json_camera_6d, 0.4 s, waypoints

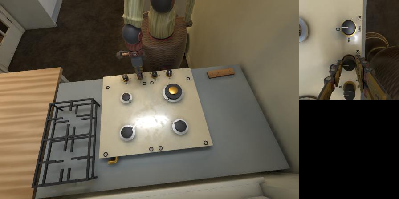R -61 -154 806, 4 43 90, -14 -89 43, 32. Base. Camera 747, -4 -42 -91
{"arm": {"position": [-0.061, -0.154, 0.806], "rotation": [-0.990, 0.140, -0.024, -0.136, -0.893, 0.429], "gripper": 0.032}, "base": [0.000, 0.000, 0.000]}

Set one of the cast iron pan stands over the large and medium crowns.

{"arm": {"position": [-0.061, -0.156, 0.805], "rotation": [-0.990, 0.140, -0.023, -0.137, -0.894, 0.427], "gripper": 0.047}, "base": [0.000, 0.000, 0.000]}
